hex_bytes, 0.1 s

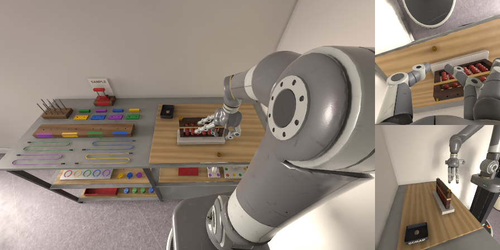R 170 575 432, 0 100 0, -95 -1 31, 33, tips 0 -29 176, 30 125 157, 0 27 178, -30 125 157. Base. Camera 774, 0 76 65, 100 0 0

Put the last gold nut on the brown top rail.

8147D88D87FB80D72EC7B800800800800800800800800800800800800800800800
